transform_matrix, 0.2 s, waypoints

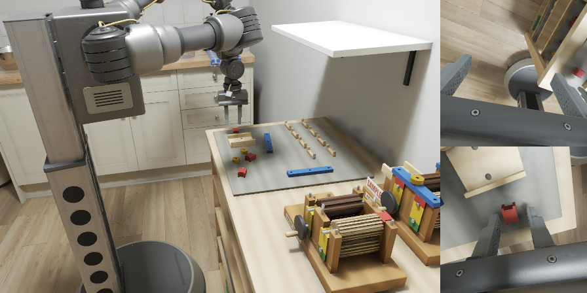R 477 65 69, -1 0 -100, -96 27 1, 37. L 552 311 220, 0 0 -100, 0 -100 0, 110. Base. Camera 68 -1049 575, 27 85 -46, 95 -32 -5
right matrix: -0.273 -0.962 -0.007 0.477 -0.962 0.273 -0.003 0.065 0.005 0.006 -1.000 0.069; gripper: 0.037
left matrix: 1.000 0.000 0.000 0.552 0.000 -1.000 0.000 0.311 0.000 0.000 -1.000 0.220; gripper: 0.110
base: 0.000 0.000 0.000

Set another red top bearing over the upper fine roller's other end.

right matrix: -0.272 -0.962 0.002 0.489 -0.962 0.272 0.001 0.075 -0.001 -0.002 -1.000 0.056
left matrix: 1.000 0.000 0.000 0.551 0.000 -1.000 0.000 0.311 0.000 0.000 -1.000 0.220
